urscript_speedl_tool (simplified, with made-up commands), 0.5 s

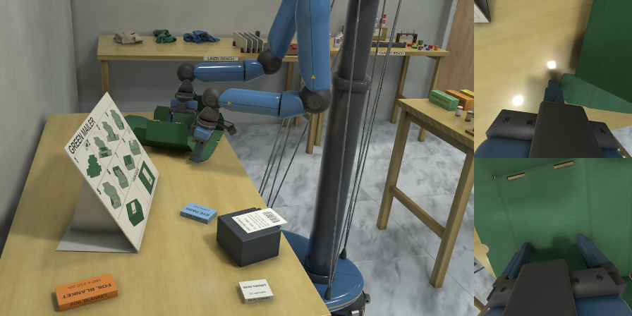R -170 654 1669, -4 97 -24, -99 0 16, 93. L -96 653 1432, -23 97 4, 16 0 99, 0. Base. Camera 671, 3 41 91, 100 -6 0

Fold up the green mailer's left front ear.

right: speedl(in_tool([0.000, 0.000, 0.000, 0.00, 0.00, 0.00]), a=5)
right: rq_move(1)
left: speedl(in_tool([0.002, 0.020, 0.002, 0.00, 0.01, -0.02]), a=5)
left: rq_move(255)
set_base([0.000, 0.000, 0.000])
